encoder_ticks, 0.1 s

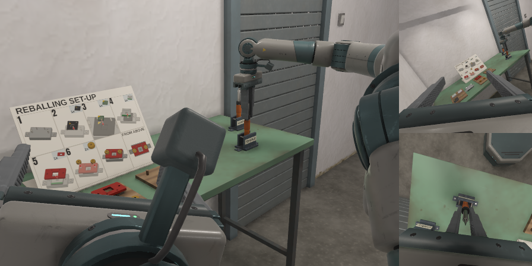R joints 82 64 -77 83 -94 95 -153, 616 -538 933, 0 0 -100, 16 99 0, 23. L joints -24 41 79 133 124 -73 138, 338 445 1171, 78 -62 -7, -61 -73 -30, 128. Torso joints 674. Base. Camera 86 655 1316, 50 -80 -33, -85 -53 -2
2978,2778,1173,2991,975,3129,310,23,1777,2517,2943,3565,3464,1223,3614,128,674,0,0,2048

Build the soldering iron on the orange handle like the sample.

2976,2778,1174,2991,975,3130,380,0,1777,2517,2943,3565,3464,1223,3614,128,674,0,0,2048
